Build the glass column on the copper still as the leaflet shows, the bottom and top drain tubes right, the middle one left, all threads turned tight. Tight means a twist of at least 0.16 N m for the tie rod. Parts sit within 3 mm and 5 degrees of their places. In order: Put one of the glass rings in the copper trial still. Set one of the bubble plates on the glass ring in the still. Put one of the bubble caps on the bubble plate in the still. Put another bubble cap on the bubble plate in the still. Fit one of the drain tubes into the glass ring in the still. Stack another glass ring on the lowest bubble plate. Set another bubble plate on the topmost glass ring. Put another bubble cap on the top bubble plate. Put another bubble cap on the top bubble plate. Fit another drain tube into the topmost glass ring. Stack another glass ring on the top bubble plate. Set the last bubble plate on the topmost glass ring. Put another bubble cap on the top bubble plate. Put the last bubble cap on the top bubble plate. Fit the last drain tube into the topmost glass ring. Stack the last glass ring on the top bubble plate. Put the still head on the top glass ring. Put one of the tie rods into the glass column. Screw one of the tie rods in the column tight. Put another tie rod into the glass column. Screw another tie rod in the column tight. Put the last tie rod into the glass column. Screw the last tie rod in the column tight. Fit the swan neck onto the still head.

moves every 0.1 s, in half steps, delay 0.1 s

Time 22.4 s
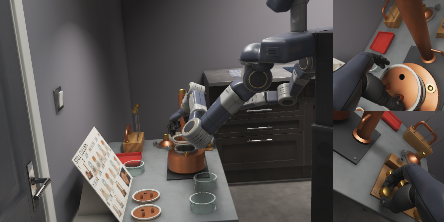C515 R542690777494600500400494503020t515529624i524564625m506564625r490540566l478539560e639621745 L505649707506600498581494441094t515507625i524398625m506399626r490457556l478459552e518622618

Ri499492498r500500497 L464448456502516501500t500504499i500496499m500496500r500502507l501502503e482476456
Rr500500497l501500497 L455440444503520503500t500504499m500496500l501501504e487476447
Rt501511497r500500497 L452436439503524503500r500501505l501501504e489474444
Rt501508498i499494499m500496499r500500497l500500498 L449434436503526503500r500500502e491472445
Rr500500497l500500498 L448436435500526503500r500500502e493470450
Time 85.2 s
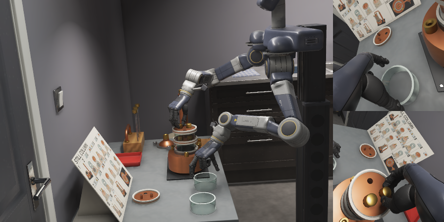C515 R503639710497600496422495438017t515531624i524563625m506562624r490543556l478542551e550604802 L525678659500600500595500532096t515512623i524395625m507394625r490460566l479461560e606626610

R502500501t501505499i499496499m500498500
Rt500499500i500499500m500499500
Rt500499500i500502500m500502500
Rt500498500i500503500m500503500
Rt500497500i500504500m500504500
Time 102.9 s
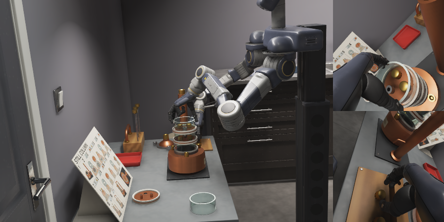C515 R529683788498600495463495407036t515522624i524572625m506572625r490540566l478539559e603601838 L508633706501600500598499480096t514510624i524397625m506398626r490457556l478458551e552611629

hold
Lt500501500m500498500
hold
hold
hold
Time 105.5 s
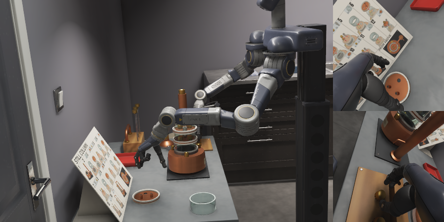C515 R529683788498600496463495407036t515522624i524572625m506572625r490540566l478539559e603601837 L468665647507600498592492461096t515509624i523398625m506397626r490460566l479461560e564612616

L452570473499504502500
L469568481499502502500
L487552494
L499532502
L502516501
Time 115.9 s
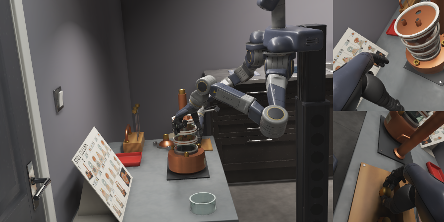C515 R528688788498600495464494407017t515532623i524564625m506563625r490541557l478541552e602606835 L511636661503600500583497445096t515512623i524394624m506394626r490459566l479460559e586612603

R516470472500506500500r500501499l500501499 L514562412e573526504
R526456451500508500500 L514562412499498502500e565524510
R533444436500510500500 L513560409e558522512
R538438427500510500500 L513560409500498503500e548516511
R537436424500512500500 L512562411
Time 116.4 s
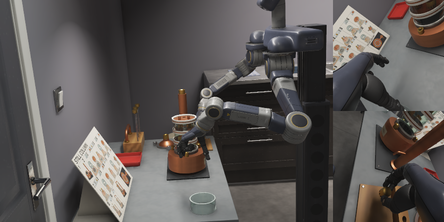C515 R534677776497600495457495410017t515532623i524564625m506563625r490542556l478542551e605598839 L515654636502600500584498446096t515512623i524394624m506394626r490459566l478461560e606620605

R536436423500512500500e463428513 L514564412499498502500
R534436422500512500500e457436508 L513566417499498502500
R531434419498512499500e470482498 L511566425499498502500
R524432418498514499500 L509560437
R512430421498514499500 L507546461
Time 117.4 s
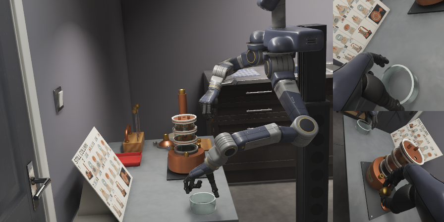C515 R541639733497600497436495423017t515532623i524564625m506563625r490542556l478542551e579595833 L518679609501600500585499447096t515512623i524394624m506394626r490459566l478461560e614625610

R453434435500512500500e396472434 L502498501
R446434437499512502500e410464430 L502498501502500501500
R442436438499512502500e423460430
R441442440499512502500e436462430
R442452441499512502500e447464432
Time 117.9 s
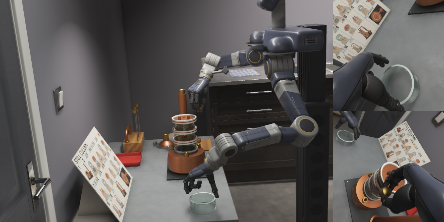C515 R526621714496600497427495431017t515532623i524564625m506563625r490542556l478542551e551587814 L518679609500600500585500447096t515512623i524394624m506394626r490459566l478461560e614625610

R444466445500512500500
R457494458500510500500
R472518474499506502500
R488528490
R497526500
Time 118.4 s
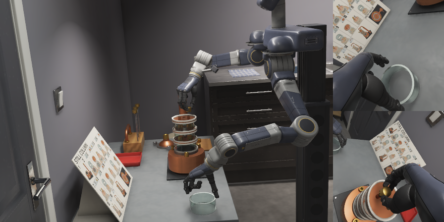C515 R514618702496600497422495438017t515532623i524564625m506563625r490542556l478542551e541582798 L518679609500600501585500447096t515512623i524394624m506394626r490459566l478461560e614625610

R503514503
hold
hold
hold
hold
R503500505 L502496504
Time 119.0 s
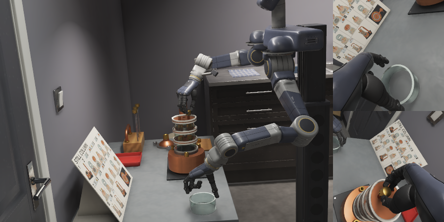C515 R513621702496600497422495438017t515532623i524564625m506563625r490542556l478542551e542584798 L518679609500600501585500447096t515512623i524394624m506394626r490459566l478461560e614625610

L500496506
L500496503
R503498503
hold
hold
R502502504
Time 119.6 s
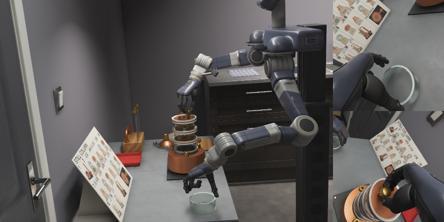C515 R514621702496600497422495438017t515532623i524564625m506563625r490542556l478542551e542585799 L518678610500600501585500447096t515512623i524394624m506394626r490459566l478461560e614625610

R503508505497502500500
R503516505
R502522504
R502520501
R502514501e500502500
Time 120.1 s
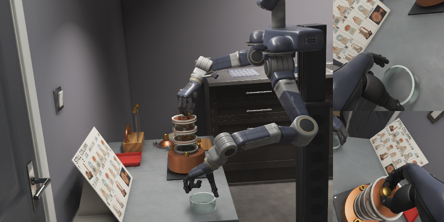C515 R514625703496600496421494438017t515532623i524564625m506563625r490542556l478542551e543587800 L518678610500600500585500447096t515512623i524394624m506394626r490459566l478461560e614625610

R502506501
hold
R503500503
hold
hold
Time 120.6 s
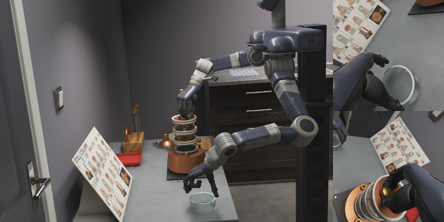C515 R514627703496600496421494438017t515532623i524564625m506563625r490542556l478542551e543588800 L518678609500600500585500447096t515512623i524394624m506394626r490459566l478461560e614625610

hold
Rt501507498i499496499m500497499
Rt501500500i500499500m500499500
Rt500498500i500502500m500502500
Rt500498500i500503500m500503500
Rt500498500i500503500m500503500
hold
Rt500498500m500502500r500499502l500499501
Rt500498500r500497503l500500503
R502492501t500498501r500499506l500499503
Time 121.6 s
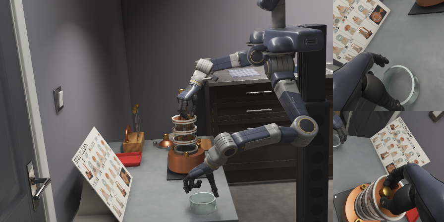C515 R514627703496600496421494438025t515528624i524568625m507567625r490541557l478541551e543588800 L518678610500600501585500447096t515512623i524394624m506394626r490459566l478461560e614625610

R502480501t500498501m500501500l501498506
R505462504500498500500r500499503
R509442511r500500502l500500503
R520442522500498500500r500500502l500500502e503466518
R533458538500494500500r500500502
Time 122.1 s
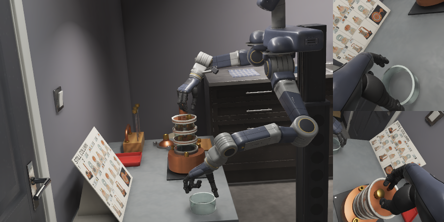C515 R514619704496600496422494438028t515526625i524568625m507568625r490540563l478540558e542584800 L518678609500600501585500447096t515512623i524394624m506394626r490459566l478461560e614625610

R546482554500492500500t500496500i500504500m500504500r500500502
R557508566500490500500r500500502
R562530573500488500500
R560544574501488498500e575538576
R557552572501488498500e587536573
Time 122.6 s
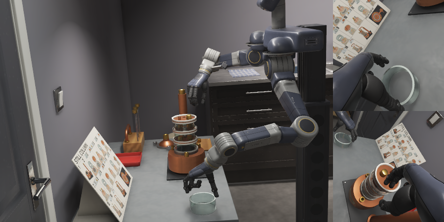C515 R529618721496600495428494431035t515522625i524572625m507572625r490540566l478539559e553586816 L518678610500600500585500447096t515512623i524394624m506394626r490459566l478461560e614626610

R555554572500488500500e604538569
R549556572500488500500e618536565
R543556576501488498500e628526556
R537556578501488498500e635512545
R527558580500488500500e632498533
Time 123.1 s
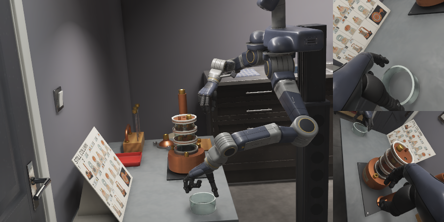C515 R542634741497600495437494423036t515522625i524572625m507572625r490540566l478540559e584596835 L518678610500600501585500447096t515512623i524394624m506394626r490459566l478461560e614625610

R517560582500488500500 L502500501
R507558585500488500500
R499558585502486501500
R490558586503486500500
R483556585501488498500
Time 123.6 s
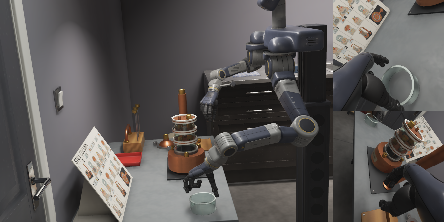C515 R544650764497600495446494416036t515522625i524572625m507572625r490540566l478540559e615594840 L518678610500600500585500447096t515512623i524394624m506394626r490459566l478461560e613625610

R477554583500488500500
R470554582502488501500
R467554582502488501500
R470556579502488501500
R471556578502488501500e471522494
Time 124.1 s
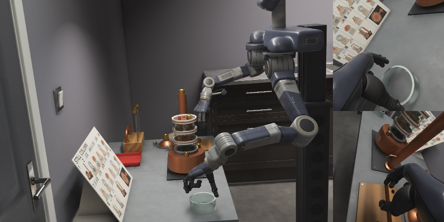C515 R536666787498600495456494411036t515522625i524572625m507572625r490540566l478540559e618600838 L518678610500600500585500447096t515512623i524394624m506394626r490459566l478461560e613625610

R471558572502490501500
R474556562502492501500
R484548544502494501500
R494536523
R499520507
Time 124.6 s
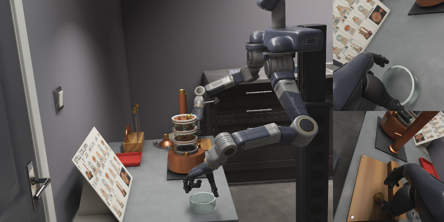C515 R530680803498600495463494407036t515522625i524572625m507572625r490540566l478540559e610607835 L518678610500600500585500447096t515512623i524394624m506394626r490459566l478461560e613625610

R502506501
R502500501501500498500
hold
hold
hold
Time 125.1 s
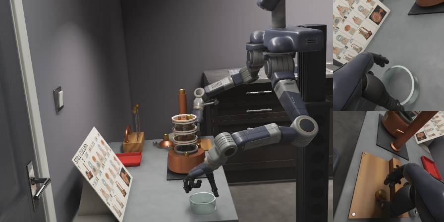C515 R530683804498600495463495407036t515522625i524572625m507572625r490540566l478540559e609608835 L518678610500600500585500447096t515512623i524394624m506394626r490459566l478461560e613625610

hold
R501498498
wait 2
R501500498
hold
R501502498
R500512500
R502522501e491508495
R502528501e491510495
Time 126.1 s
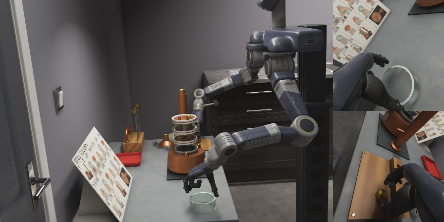C515 R529685804498600495463495407036t515522625i524572625m507572625r490540566l478540559e609609834 L518678610500600500585500447096t515512623i524394624m506394626r490459566l478461560e613625610

R500526500499500502500e492512494
R500514500
R502504501
hold
Rt500506500i500496500m500496500
Rt500507500i500488500m500488500
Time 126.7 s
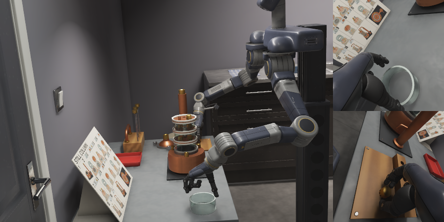C515 R529690804498600495463494407036t515522625i524572625m507572625r490540566l478540559e607611833 L518678610500600500585500447096t515512623i524394624m506394626r490459566l478461560e613625610

hold
Rt500505500i500494500m500495500
Rt500501500
Rt501508498i499497499m499498499r500500499
Rt501514496i499494498m499494498r500500497l501500498
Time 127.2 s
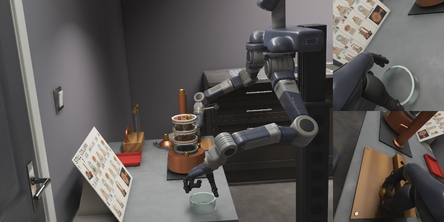C515 R529690804498600495463494407020t515527625i524562626m507563625r490540566l478540559e607611833 L518678610500600500585500447096t515512623i524394624m506394626r490459566l478461560e613625610

Rt501517494i498492497m499492496
R501496498t501516495r500500497l501500497
R501486498t501516495i498490497m500491496r500500497
R503472500m500491497l500500498
R505448491r500500497l500500498
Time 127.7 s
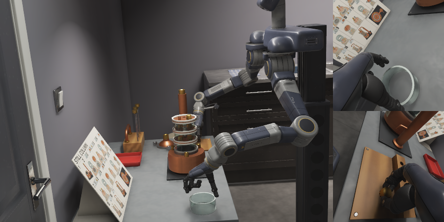C515 R529688804498600495463494407017t515530624i523561625m506562625r491540562l479540556e608611833 L518678610500600500585500447096t515512623i524394624m506394626r490459566l478461560e613625610

R507426480500502500500i499491497m500492497r500500497l500500498e516464518
R514416465500504500500e522456521
R518416447500506500500r500501498l500501498e524458518
R521422434500510500500e522464514
R523430426500510500500e517466511
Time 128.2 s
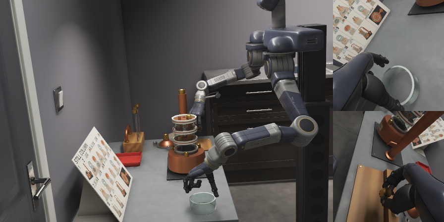C515 R531669796497600495460495408016t515530624i524561625m506562625r491540559l479540553e613601838 L518678610500600500585500447096t515512623i524394624m506394626r490459566l478461560e613625610

R526438420498510499500r499501499l500501499e507466511
R527446415498512499500
R525450411500512500500
R522450409499512502500r500501499l500501499
R515450408497512500500
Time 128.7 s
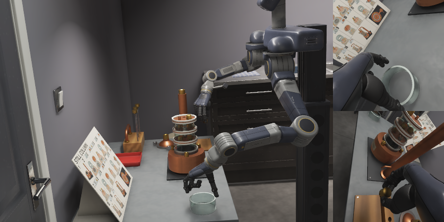C515 R538652773497600496451496413016t515530624i524561625m506562625r490541557l478541552e614592841 L518678610500600500585500447096t515512623i524394624m506394626r490459566l478461560e613625610

R508448410498512499500e426476504
R498448409500514500500r500501499e406482497
R489446410500514500500
R478446414498514499500
R470448417498514499500
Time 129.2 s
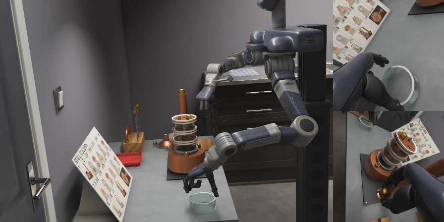C515 R539638748497600497441495419016t515530624i524561625m506562625r490542556l478542551e592587840 L518678610500600500585500447096t515512623i524394624m506394626r490459566l478461560e613625610

R459448421499514502500
R451448425499514502500e390476439
R445450428500512500500e399464431
R440452431500512500500e413466427
R439454433499512502500e427470425
